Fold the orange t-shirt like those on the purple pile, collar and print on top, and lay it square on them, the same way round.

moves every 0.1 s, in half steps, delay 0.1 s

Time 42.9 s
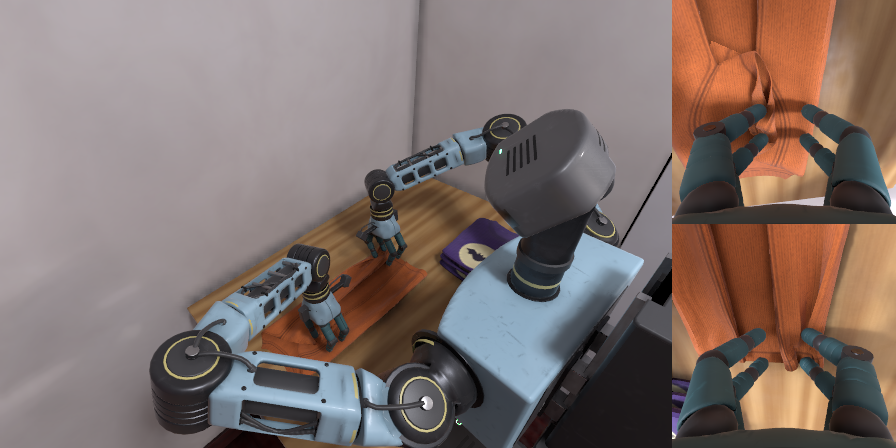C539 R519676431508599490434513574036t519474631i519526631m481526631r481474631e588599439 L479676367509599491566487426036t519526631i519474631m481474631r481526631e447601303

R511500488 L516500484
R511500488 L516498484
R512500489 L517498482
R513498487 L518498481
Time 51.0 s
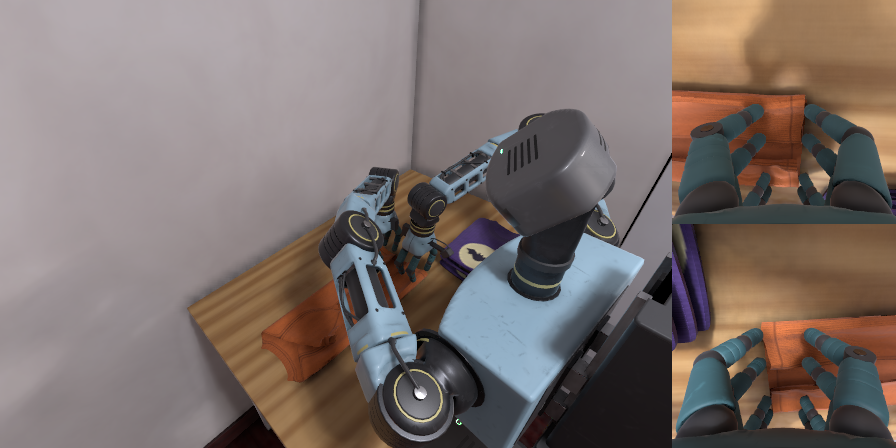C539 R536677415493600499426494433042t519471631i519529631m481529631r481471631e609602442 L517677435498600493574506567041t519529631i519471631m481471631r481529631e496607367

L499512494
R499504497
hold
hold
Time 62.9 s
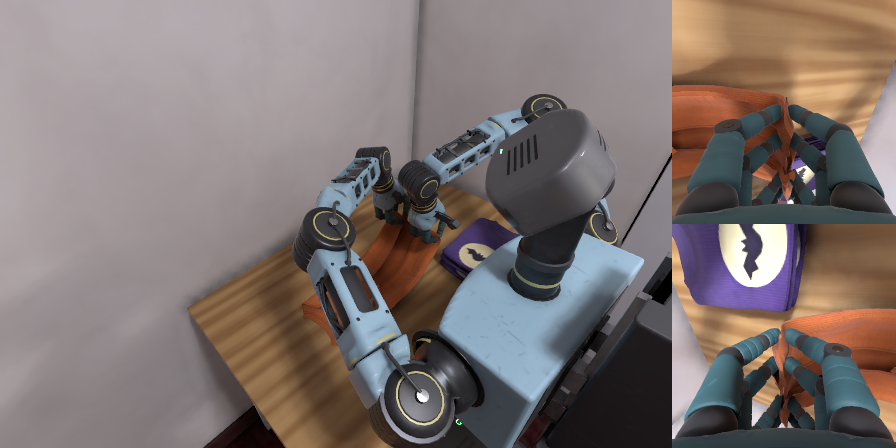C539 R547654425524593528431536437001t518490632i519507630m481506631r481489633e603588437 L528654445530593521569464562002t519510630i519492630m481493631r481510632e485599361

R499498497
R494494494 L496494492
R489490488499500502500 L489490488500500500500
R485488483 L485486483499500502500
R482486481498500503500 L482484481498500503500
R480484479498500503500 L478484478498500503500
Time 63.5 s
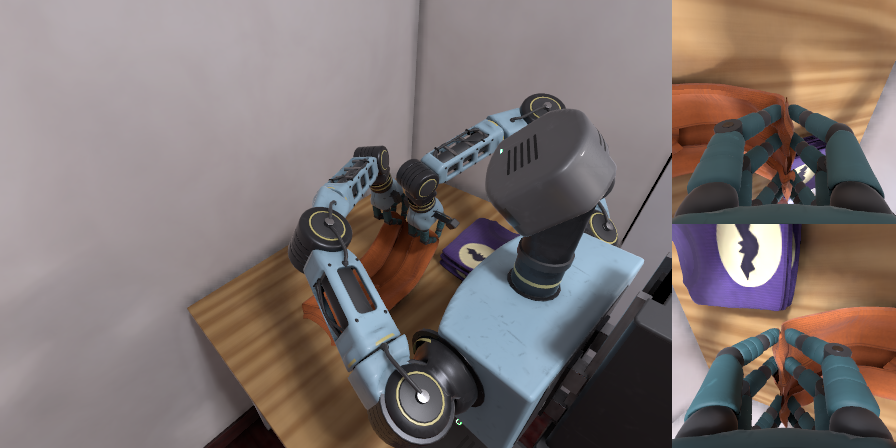C539 R545652423523593527431535437001t518490632i519507630m481506631r481489633e602587437 L526652443529593521569465563002t519510630i519492630m481493631r481510632e483598360

R477484477497500505500 L477484477495500504500
R475482476 L475484476
R473484475497500505500e478488490 L473482475495500504500
R473484472495500504500 L471484471497500505500
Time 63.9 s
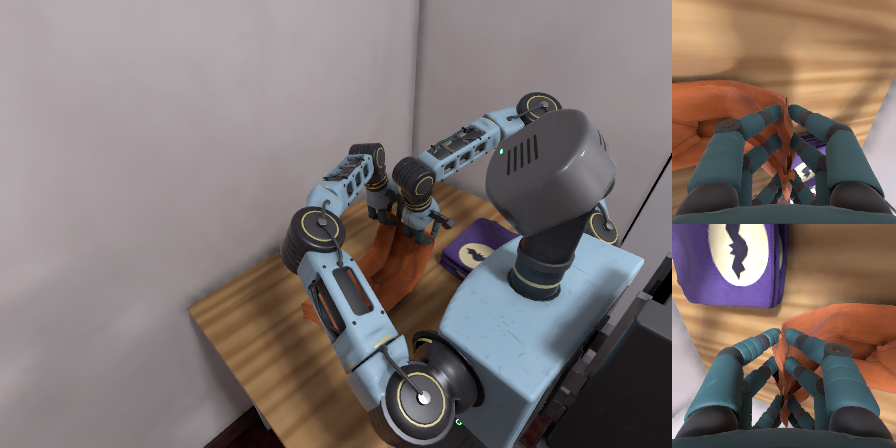C539 R541650419521595525430532437001t518490632i519507630m481506631r481489633e598586436 L522650439527595518570468564002t519510630i519492630m481493631r481510632e480595357

R470484470495500504500 L471484468497500505500e483480482
R469484467495500504500 L469484467497500505500
R466486468496500507500 L466484468494500506500
R467488466496500507500 L465488467494500506500
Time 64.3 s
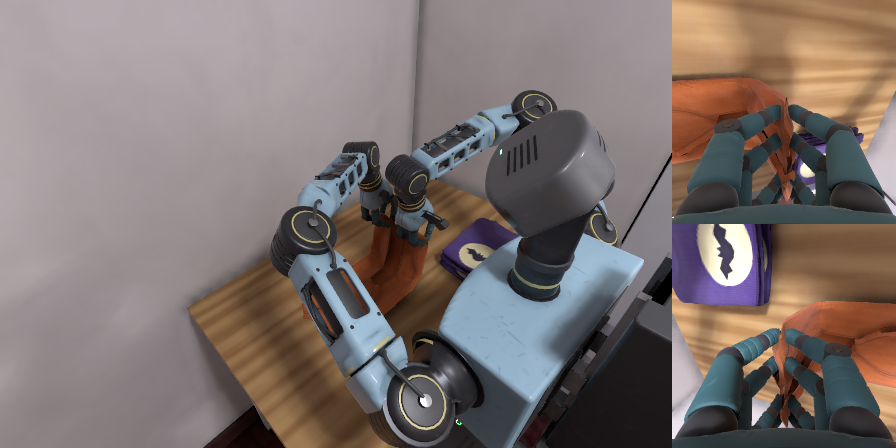C539 R536647414519596522429529436001t518490631i519507630m481506631r481489633e594584434 L516647434524596516571471564002t519510630i519492630m481492631r481510632e477592353

R465490467496500507500 L465490467494500506500
R464490464494500506500 L463492465496500507500
R462492463493500507500 L462492463494500508500
R462494463493500507500e467494488 L462494463493500507500
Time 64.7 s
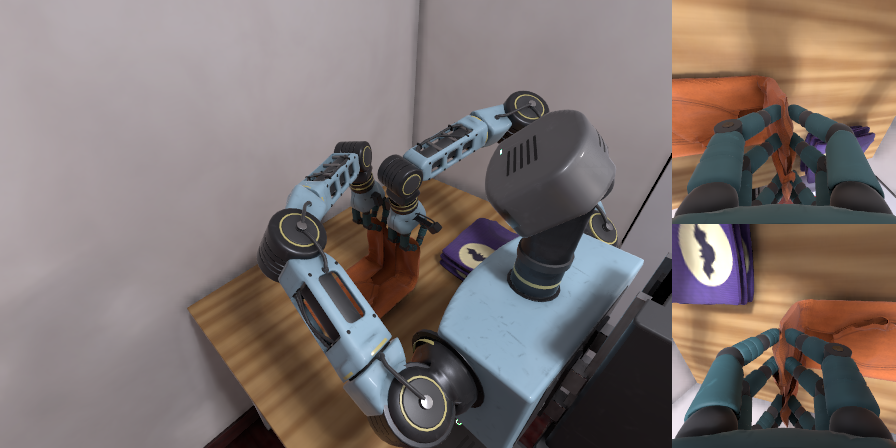C539 R529646408515597519428524435001t518490631i519507631m481506631r481489633e589584432 L510646429520597513572476565002t519510630i519492630m481492631r481510632e473590349

R462496463496500507500 L461496462494500506500
R461500462 L461500462
R459504460 L459504460
R457510459 L457508459500500500500e466498460
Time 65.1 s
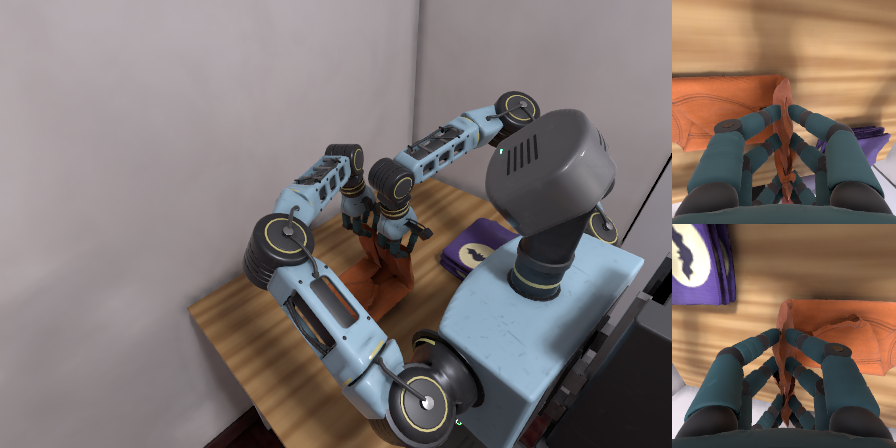C539 R523645402513598517427521435001t518490631i519507631m481506632r481489633e582583429 L504646422518598511573479566002t519510630i519492630m481492631r481510632e468589344

R457514459 L457512459e465502459
R457518459501500498500 L457518459501500498500e466502458
R459522458 L457522459
R457526459 L457526459501500498500
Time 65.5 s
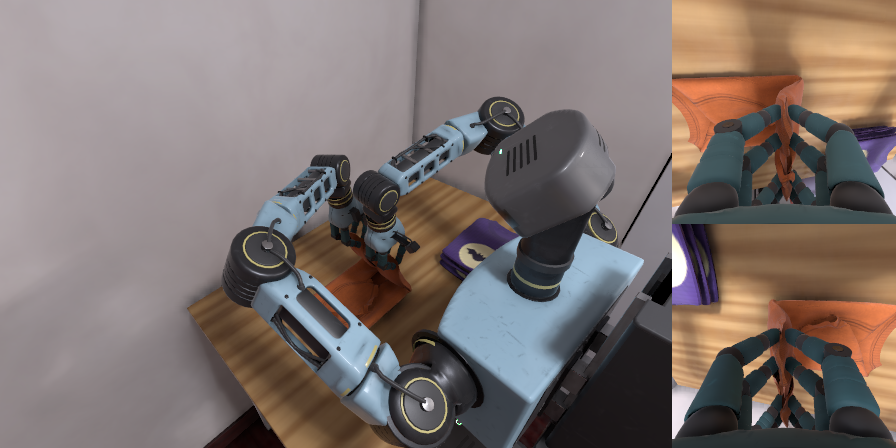C539 R515648396514597518427522435001t518490631i519507631m481506632r481489633e572584425 L496648416519598512572478566002t519510630i519492630m481492631r481510632e462589337

R459528460 L459526460
R461528462502498501500e451512469 L461528462
R464530464e452512468 L464530464501500498500
R466530465503500499500e455514467 L466530465
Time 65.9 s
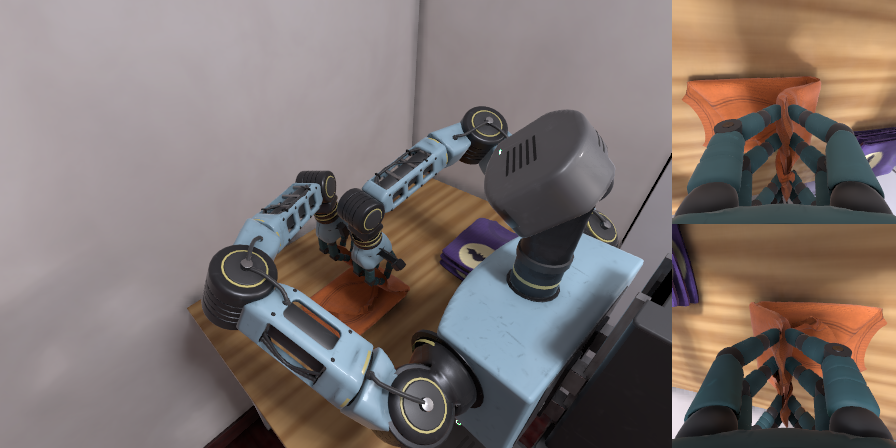C539 R508653389514597518428523435001t518490631i519507631m481506631r481489633e564586420 L489653409520597512572477565002t519510630i519492630m481492631r481510632e457591330

R466530468e458518469 L467530466
R470528470e460518470 L468530469
R471528471 L470528473501500498500
R475530473501498498500 L473528475
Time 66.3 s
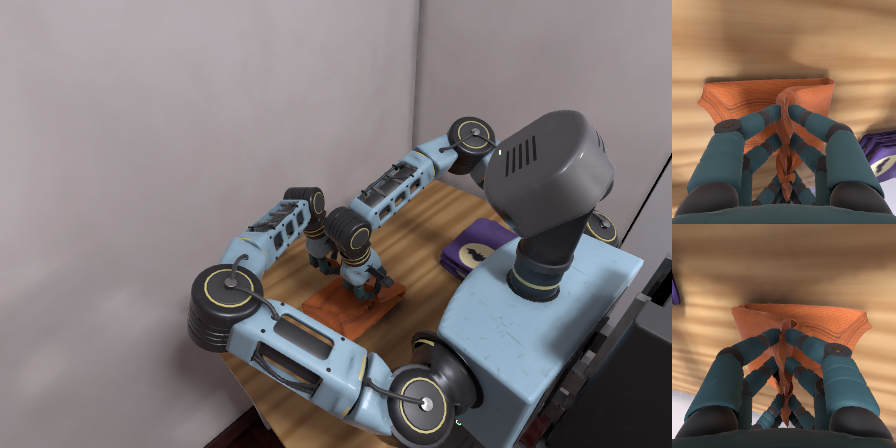C539 R502658384515597519428524435001t518490631i519507631m481506631r481489633e557589414 L483659404520597513572476565002t519510630i519492630m481492631r481510632e453594324

R475530476 L475530476501500498500
R477530477504500498500 L477530477501500498500
R480530479 L480530479
R482530481503500499500 L482530481501500498500
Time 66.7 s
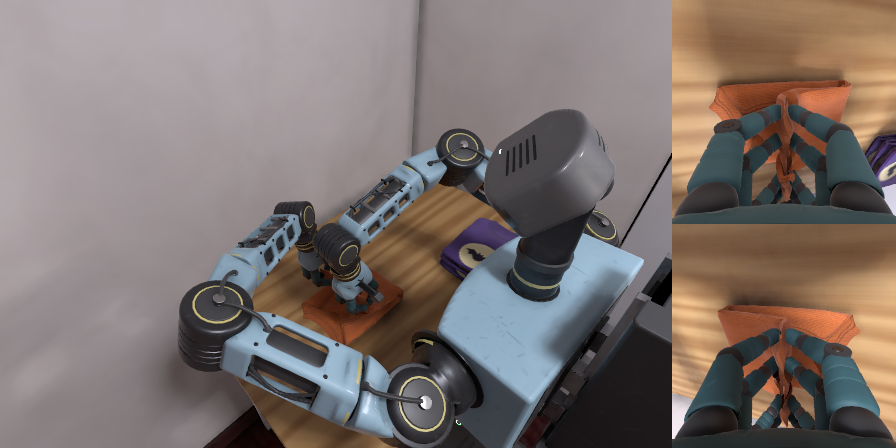C539 R498664380517596521428526436001t518490631i519507631m481506631r481489633e551592409 L479664400522597514572475565002t519510630i519492630m481492631r481510632e450597319

R482530483 L483530482503500499500
R484530484501500498500 L485530483504500498500
R487528484 L486528486
R488526485501500498500 L487526487
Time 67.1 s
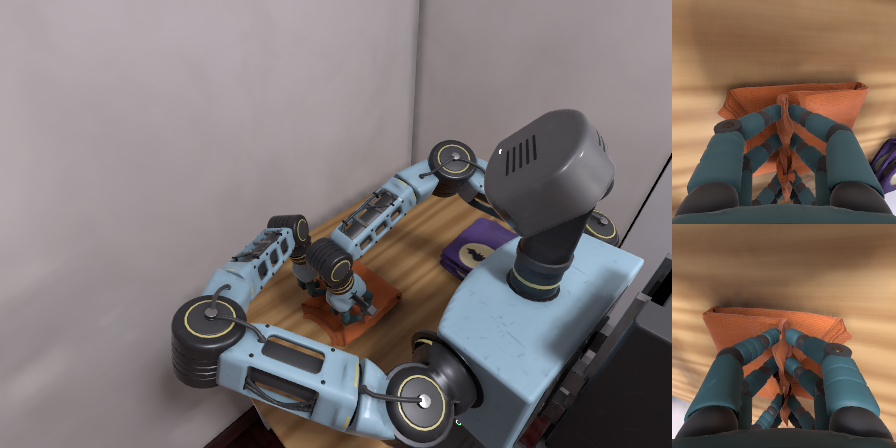C539 R495669377518596521428528436001t518490631i519507631m481506631r481489633e547596406 L476669397523596515571473564002t519510630i519492630m481492631r481510632e448600315

R491524489 L491524489501500498500
R491522492 L492520490
R493518493 L494518491
R497512493 L494512494
